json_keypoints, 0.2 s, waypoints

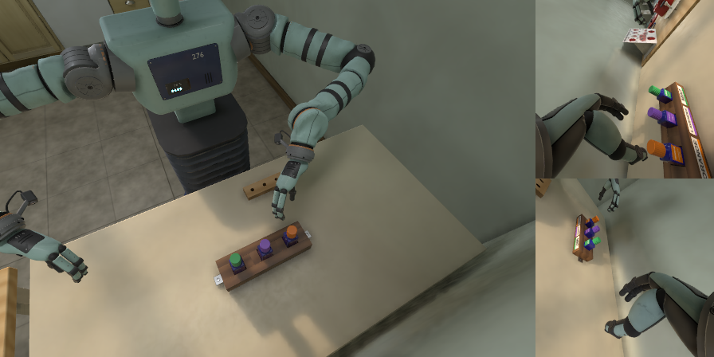R 466 -389 208, 38 -4 -92, 66 71 24, 45, tips 13 10 105, 21 67 105, 5 68 105. L 527 72 185, 37 -12 -92, -51 80 -31, 59, tips 13 -3 105, 20 -75 105, 5 -75 106. Base. Camera 750 -101 724, -48 26 -83, 46 89 1
{"right": {"points": [420.2, -384.7, 318.4, 444.8, -412.5, 199.8, 487.5, -366.5, 215.5], "thumb": [12.9, 10.4, 104.5], "index": [20.5, 67.4, 104.9], "middle": [4.9, 67.9, 105.3]}, "left": {"points": [483.2, 86.2, 295.4, 507.0, 103.9, 172.6, 547.6, 40.6, 196.8], "thumb": [12.7, -3.4, 104.5], "index": [19.8, -75.0, 105.3], "middle": [5.4, -75.0, 105.6]}, "base": [0.0, 0.0, 0.000]}

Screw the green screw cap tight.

{"right": {"points": [420.4, -384.8, 318.3, 444.8, -413.0, 199.7, 487.7, -366.7, 215.4], "thumb": [12.2, 10.8, 104.5], "index": [20.4, 67.0, 105.6], "middle": [4.9, 68.1, 105.3]}, "left": {"points": [467.0, 144.3, 303.2, 493.4, 162.9, 180.9, 538.6, 103.1, 207.5], "thumb": [12.7, -3.3, 104.5], "index": [19.7, -75.3, 105.3], "middle": [5.4, -75.9, 105.5]}, "base": [0.0, -0.1, 0.000]}
